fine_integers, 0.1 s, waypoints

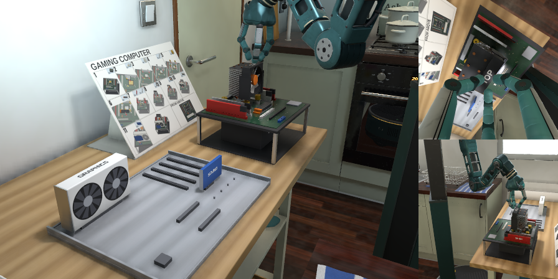R 290 -338 268, 7 -4 -100, -84 54 -8, 22, tips 0 -17 153, 16 9 153, -19 11 152. Base. Camera 434 757 488, -1 -91 -41, -100 1 0
28965,-33807,26776,-14795,27229,-1005,2193,0,-1726,15284,1625,938,15298,-1885,1088,15249,0,0,0

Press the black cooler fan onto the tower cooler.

29137,-33919,26764,-14847,27284,-963,866,0,-934,15286,979,554,15303,-1369,721,15252,117,1,-4
